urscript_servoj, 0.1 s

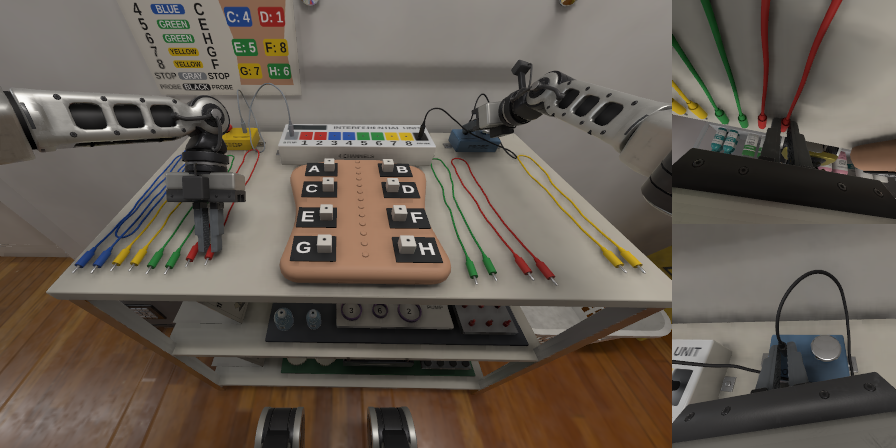R joints 88 33 -97 31 -65 37 -25, 754 -357 57, 75 18 -63, 23 -97 0, 11. L joints 99 35 -114 79 -53 104 39, 390 216 16, -64 1 -76, -1 -100 0, 11. Torso joints 230. Base. Head 0 46. Camera 121 0 344, 70 0 -72, 0 -100 0
servoj([1.5421, 0.5714, -1.6909, 0.5493, -1.1326, 0.6401, -0.4335]) # right
rq_move(230) # right
servoj([1.7334, 0.6187, -1.9978, 1.3860, -0.9306, 1.8207, 0.6866]) # left
rq_move(231) # left
set_torso([0.230])
set_base([0.000, 0.000, 0.0000])
set_head([-0.0014, 0.8010])

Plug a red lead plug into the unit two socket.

servoj([1.5438, 0.5773, -1.6950, 0.5609, -1.1360, 0.6377, -0.4256]) # right
rq_move(195) # right
rq_move(255) # left
set_base([0.000, 0.000, -0.0001])
